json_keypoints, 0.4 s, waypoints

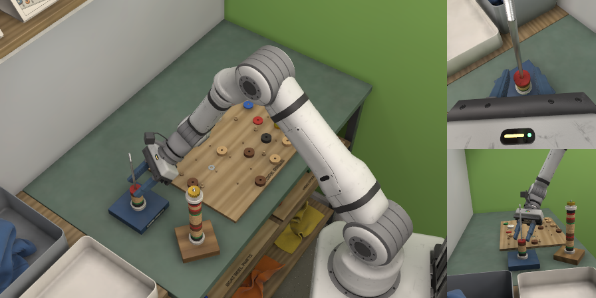R 657 -158 911, 63 44 -64, 57 -82 1, 43. Base. Camera 242 740 2175, 13 -64 -76, -98 -20 0
{"arm": {"points": [581.7, -210.5, 988.3, 639.4, -132.6, 910.9, 675.2, -183.9, 911.3]}, "base": [0.0, 0.0, 0.000]}

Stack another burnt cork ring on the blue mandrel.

{"arm": {"points": [455.6, -296.6, 941.6, 524.7, -228.7, 864.2, 552.1, -284.9, 864.5]}}
